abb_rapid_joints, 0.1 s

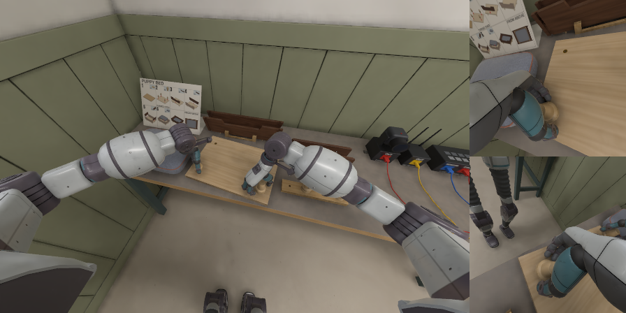R joints 52 38 -60 111 69 -86 -51, 500 -81 872, 11 -27 -96, -35 89 -29, 61, tips 22 17 153, 33 98 155, 9 99 154. L joints 56 52 -64 110 43 -84 79, 598 241 871, -27 -13 -95, -86 -40 30, 61, tips 21 -17 153, 34 -99 155, 9 -99 155. Torso joints 551. Base. Head 5 50. Camera 129 7 1526, 64 5 -77, 9 -100 0
T_ROB_R: MoveAbsJ [51.6,38.0,-59.5,111.1,69.4,-85.9,-51.1], vmax, fine, tool0;
T_ROB_R: g_MoveTo 61.0;
T_ROB_R: Set_thumb [21.8,17.3,153.1];
T_ROB_R: Set_index [33.2,98.5,154.7];
T_ROB_R: Set_middle [8.8,98.8,154.4];
T_ROB_L: MoveAbsJ [56.0,52.5,-64.2,110.4,42.6,-83.7,78.8], vmax, fine, tool0;
T_ROB_L: g_MoveTo 61.2;
T_ROB_L: Set_thumb [21.2,-17.2,153.2];
T_ROB_L: Set_index [33.7,-98.6,154.8];
T_ROB_L: Set_middle [9.1,-99.1,154.7];
Set_torso [550.6];
Set_base [0.0,0.0,0.0];
Set_head [4.9,50.0];

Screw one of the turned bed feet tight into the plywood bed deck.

T_ROB_R: MoveAbsJ [52.0,38.0,-59.8,110.9,70.1,-86.4,-53.4], vmax, fine, tool0;
T_ROB_R: g_MoveTo 43.1;
T_ROB_R: Set_thumb [21.8,27.9,153.1];
T_ROB_R: Set_index [33.2,88.8,154.7];
T_ROB_R: Set_middle [8.8,89.2,154.4];
T_ROB_L: MoveAbsJ [54.1,48.5,-61.2,109.5,40.4,-97.4,105.3], vmax, fine, tool0;
T_ROB_L: g_MoveTo 42.9;
T_ROB_L: Set_thumb [21.2,-27.8,153.2];
T_ROB_L: Set_index [33.7,-88.4,154.8];
T_ROB_L: Set_middle [9.1,-89.4,154.7];
Set_base [0.0,-0.1,0.0];
Set_head [5.0,49.9];
